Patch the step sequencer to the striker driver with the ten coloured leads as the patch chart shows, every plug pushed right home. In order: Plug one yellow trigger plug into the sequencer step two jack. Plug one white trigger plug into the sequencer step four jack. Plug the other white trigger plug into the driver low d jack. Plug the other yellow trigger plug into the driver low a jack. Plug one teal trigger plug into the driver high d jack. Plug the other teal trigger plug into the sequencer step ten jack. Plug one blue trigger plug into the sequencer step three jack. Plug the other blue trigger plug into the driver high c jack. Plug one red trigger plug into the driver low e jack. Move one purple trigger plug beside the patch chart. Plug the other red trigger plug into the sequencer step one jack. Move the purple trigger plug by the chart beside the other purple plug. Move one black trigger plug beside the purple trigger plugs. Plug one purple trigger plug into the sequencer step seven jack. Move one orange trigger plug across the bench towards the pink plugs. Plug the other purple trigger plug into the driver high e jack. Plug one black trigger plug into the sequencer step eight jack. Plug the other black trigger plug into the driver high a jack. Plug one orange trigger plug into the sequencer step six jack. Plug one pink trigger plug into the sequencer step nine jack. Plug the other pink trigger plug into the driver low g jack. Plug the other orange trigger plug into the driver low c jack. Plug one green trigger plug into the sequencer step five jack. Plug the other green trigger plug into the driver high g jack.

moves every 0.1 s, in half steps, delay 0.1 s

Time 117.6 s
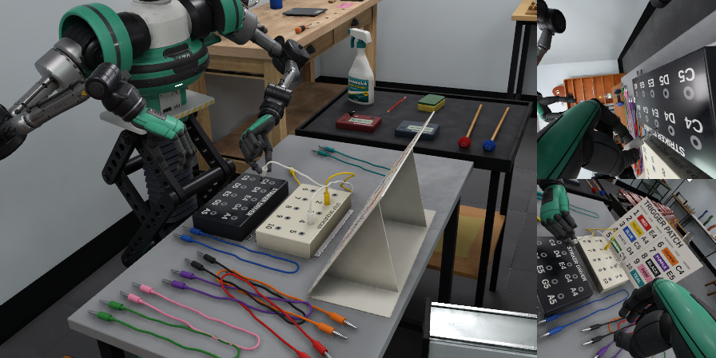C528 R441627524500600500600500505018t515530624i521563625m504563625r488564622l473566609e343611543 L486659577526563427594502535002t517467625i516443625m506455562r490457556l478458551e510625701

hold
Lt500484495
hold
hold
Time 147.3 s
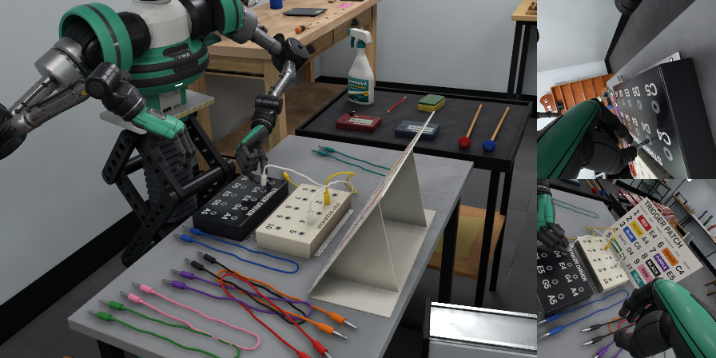C528 R441627524500600500600500505018t515530624i521563625m504563625r488564622l473566609e343611543 L483668581534558426593488534004t515467624i516440625m507456574r490460566l479461559e509624703

hold
Lt500501500
Lt500497501
L501496502500500507500t500496501
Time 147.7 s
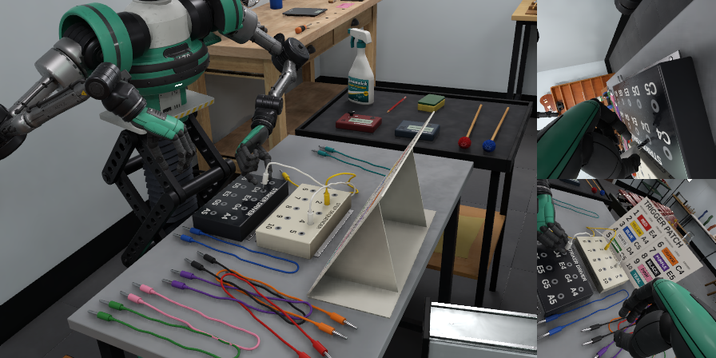C528 R441627524500600500600500505018t515530624i521563625m504563625r488564622l473566609e343611543 L484668581534558426593489534012t515474624i515437626m507456574r490460566l479461559e509624703

L506494501497500514500
L508494502497500517500
L508494502497500514500
L504496502498500508500
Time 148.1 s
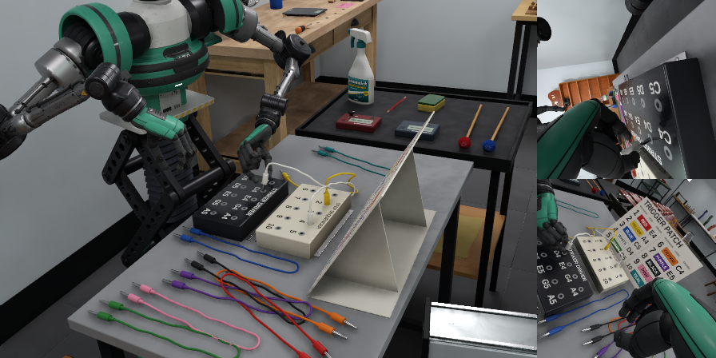C528 R441627524500600500600500505018t515530624i521563625m504563625r488564622l473566609e343611543 L484667581529560425594498534009t515471624i515437626m507456574r490460566l479461559e511621704

hold
L500498500
hold
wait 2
L503498498t500499500
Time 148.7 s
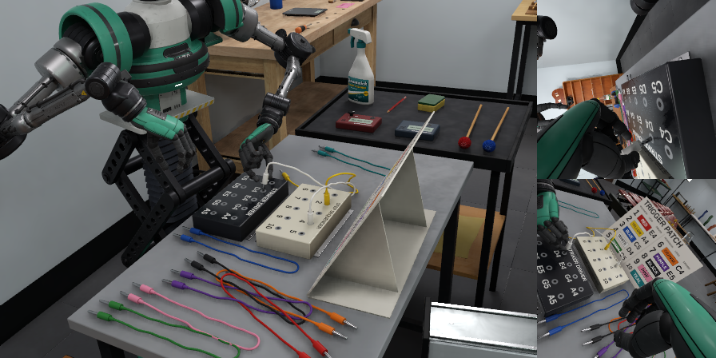C528 R441627524500600500600500505018t515530624i521563625m504563625r488564622l473566609e343611543 L485667581527560425594500534009t515470624i515437626m507456574r490460566l479461559e512620704

L507496495
L509494496501500502500
L509494496
hold
